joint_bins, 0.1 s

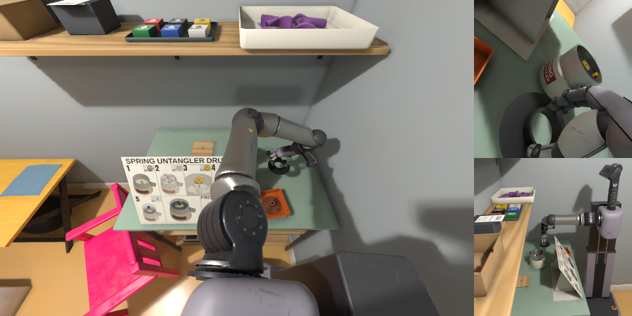R joints 127 88 -102 83 -82 101 20, -111 -524 101, 0 0 -100, 98 -20 0, 45, tips 12 11 105, 20 69 105, 6 69 106, -9 36 47. Torso joints 827. Base. Head -86 52. Camera 54 -78 694, 5 -62 -78, -100 -7 0

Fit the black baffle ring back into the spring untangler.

134 120 123 128 120 130 123 94 128 128 128 128 128 128 128 128 128 128 128 128 129 128 128 128 128 128
